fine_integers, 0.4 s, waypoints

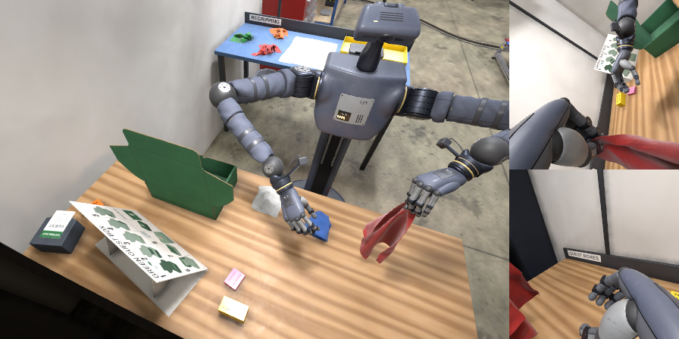R 562 -52 235, -4 73 -68, 97 19 14, 35, tips 15 22 124, 21 72 125, 4 72 125, -13 72 122, -27 75 109. L 517 181 375, 41 -10 -91, -40 88 -28, 0, tips 15 -42 124, 22 -52 126, 4 -47 126, -13 -47 121, -28 -49 109. Base. Camera 1003 -134 962, -62 -18 -76, -30 95 2
56161,-5193,23475,-15169,-19604,-8171,3548,1465,2154,12408,2084,7185,12548,374,7220,12543,-1298,7196,12158,-2728,7469,10903,51703,18124,37483,-6427,26703,-2807,0,1455,-4162,12421,2248,-5151,12605,409,-4743,12554,-1265,-4655,12142,-2787,-4900,10906,0,0,0

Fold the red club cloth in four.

55540,-4550,21875,-14060,-19526,-8195,3595,1455,2167,12408,2089,7211,12558,371,7226,12539,-1284,7135,12250,-2719,7467,10905,51894,18184,37683,-4158,25062,-2298,0,1673,-5542,11912,2055,-4165,12253,453,-4313,12336,-1265,-4649,12142,-2772,-4972,10903,9,-3,6
